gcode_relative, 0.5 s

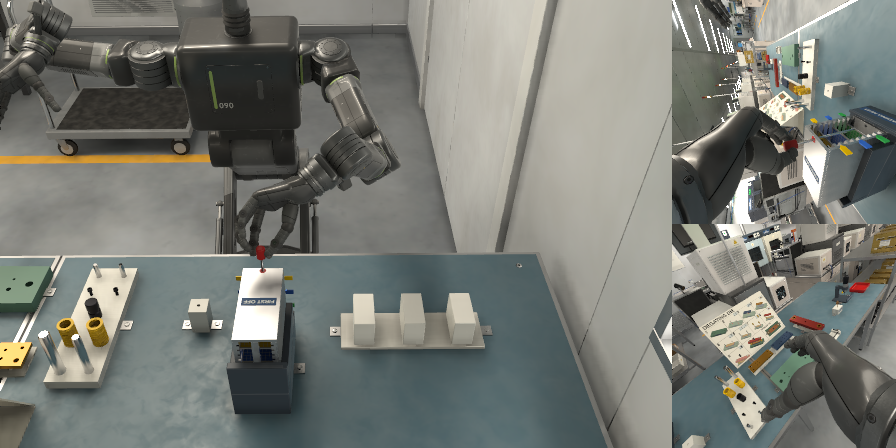R 378 -396 342, 69 36 -62, 44 -90 -2, 96, tips 15 -12 123, 21 106 124, 4 106 125, -13 107 122, -28 104 102. L 683 93 239, 73 -28 -62, 35 94 -1, 14, tips 23 -38 123, 21 -63 128, 4 -70 125, -13 -71 122, -28 -72 109. Base. Camera 1498 210 966, -77 1 -64, 2 100 -1

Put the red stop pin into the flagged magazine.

T2 G91 G1 X-0.5 Y-0.4 Z-14.0 A0.0 B0.0 C0.0 S0.1
